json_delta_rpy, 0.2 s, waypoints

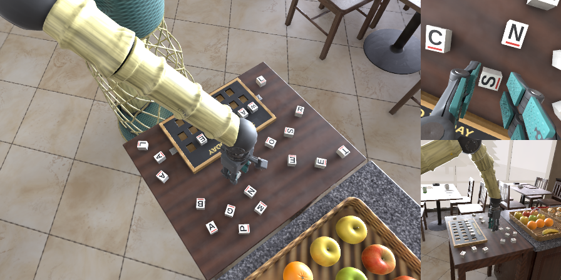R 785 -306 921, 0 0 -100, -10 -100 0, 41. Base. Camera 950 -596 1768, -31 35 -89, 80 60 -4

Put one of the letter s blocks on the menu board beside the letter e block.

{"arm": {"position": {"x": -1.2, "y": 1.2, "z": 0.2}, "rotation": {"roll": -0.1, "pitch": -0.2, "yaw": 0.0}}, "base": {"forward": 0.1, "left": 0.0, "turn_left": 0.0}}
